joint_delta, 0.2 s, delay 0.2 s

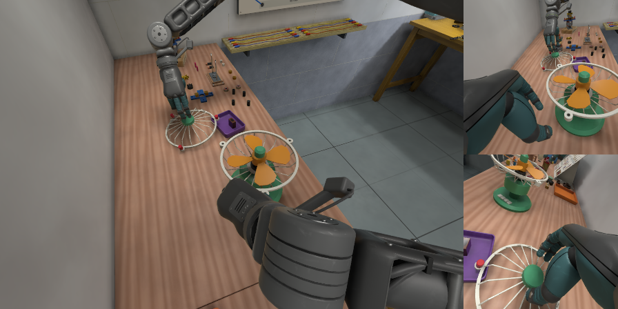R joints 52 51 -75 65 115 -62 -79, 518 -323 101, -14 0 -99, 19 98 -3, 58, tips 15 10 124, 24 83 125, 6 83 125, -10 40 66. L joints 27 38 -38 95 82 -70 -24, 467 129 185, -35 -21 -91, -52 85 0, 18, tips 15 -24 125, 15 -70 125, 6 -43 74, -10 -40 66. Torso joints 485. Base. Camera 568 296 560, -21 -61 -76, -94 34 -1

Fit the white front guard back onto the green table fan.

R498493499498495506502499t500500500i501500500m500501500r500500500 L500500500500500500500499t500500500i500501500m500500500r500500499 B500500500
